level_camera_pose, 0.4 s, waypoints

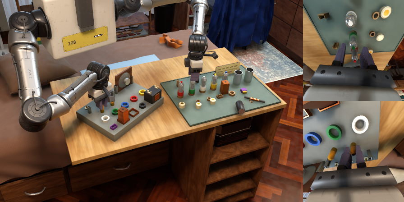R -207 961 1177, 0 100 -1, -70 0 -71, 15. L 216 928 1366, 0 100 0, 10 0 -99, 40. Base. Camera 1829, 1 62 78, 100 -1 0
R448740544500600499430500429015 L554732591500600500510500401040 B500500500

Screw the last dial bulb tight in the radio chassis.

R448740545500600500400500507011 L554732592499600500510500401040
